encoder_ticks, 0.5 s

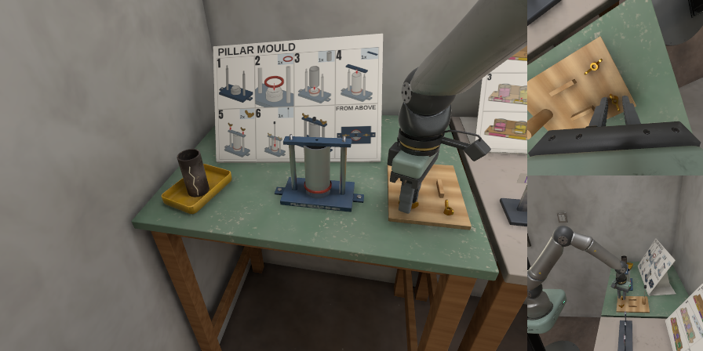R joints -6 34 12 102 -9 45 -46, 544 132 30, 0 0 -100, -93 38 0, 26. Torso joints 438. Camera 8 213 460, 77 30 -57, 29 -95 -11
1980,2437,2179,3206,1943,2561,1528,26,438

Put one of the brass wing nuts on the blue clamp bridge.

1979,2444,2178,3209,1941,2550,1531,0,438
